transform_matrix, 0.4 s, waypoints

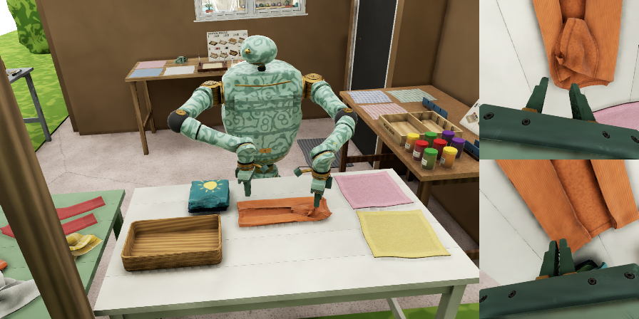R 456 -114 864, 4 1 -100, 94 -34 4, 4. L 594 149 896, -10 0 -100, -91 41 9, 36. Base. Camera 1748 -192 1736, -88 3 -48, 7 100 -5
right matrix: 0.336 0.941 0.043 0.456 0.941 -0.337 0.012 -0.114 0.026 0.036 -0.999 0.864; gripper: 0.004
left matrix: -0.410 -0.907 -0.096 0.594 -0.911 0.412 -0.001 0.149 0.040 0.088 -0.995 0.896; gripper: 0.036
base: 0.000 0.000 0.000

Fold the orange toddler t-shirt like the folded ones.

right matrix: 0.716 0.693 0.089 0.424 0.695 -0.719 0.010 -0.037 0.071 0.054 -0.996 0.880; gripper: 0.007
left matrix: -0.728 -0.677 -0.102 0.592 -0.681 0.732 0.001 0.162 0.075 0.070 -0.995 0.892
